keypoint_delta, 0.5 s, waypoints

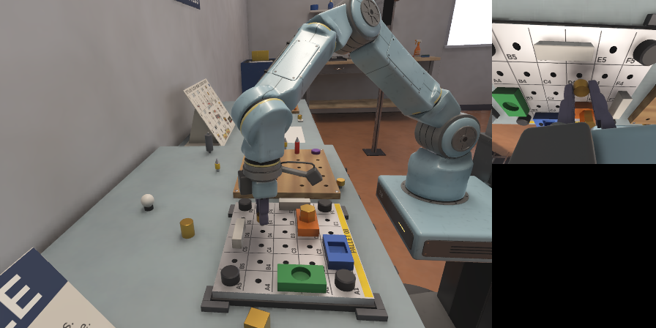R 19 311 485, -1 100 1, -15 -1 99, 20. Base. Camera 359, -2 38 92, 100 5 0

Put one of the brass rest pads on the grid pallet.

R499514501501500507504501488 B500500500
